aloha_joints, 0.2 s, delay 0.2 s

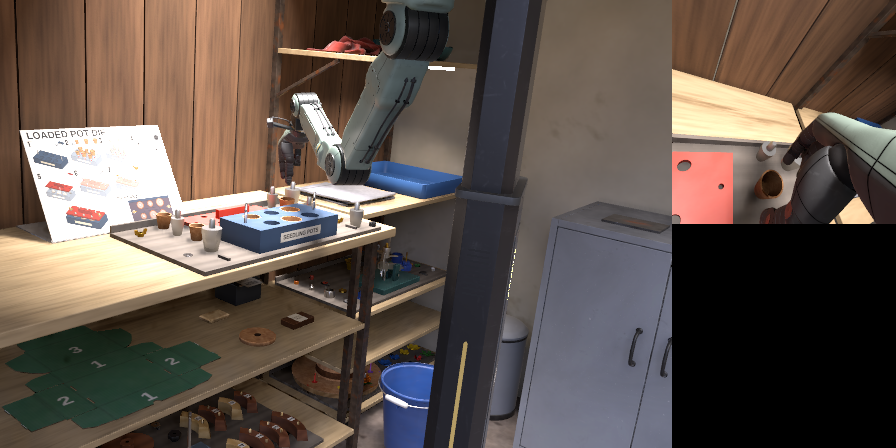R joints 48 33 83 -5 -80 8, 550 -516 138, -1 1 -100, 55 -84 -1, 43, tips 20 13 148, 19 99 150, 8 52 89, -13 49 79. Torso joints 703. Base. Camera -223 1355 528, 29 -92 -25, -94 -32 8
[0.834, 0.572, 1.445, -0.092, -1.392, 0.147, 0.38, 0.020, 0.013, 0.148, 0.019, 0.099, 0.150, 0.008, 0.052, 0.089, -0.013, 0.049, 0.079, 0.703, 0.000, 0.000, 0.000]

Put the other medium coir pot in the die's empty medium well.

[0.857, 0.614, 1.281, -0.110, -1.254, 0.175, 0.38, 0.019, 0.013, 0.148, 0.020, 0.099, 0.150, 0.008, 0.052, 0.089, -0.013, 0.049, 0.079, 0.703, 0.000, 0.000, -0.001]
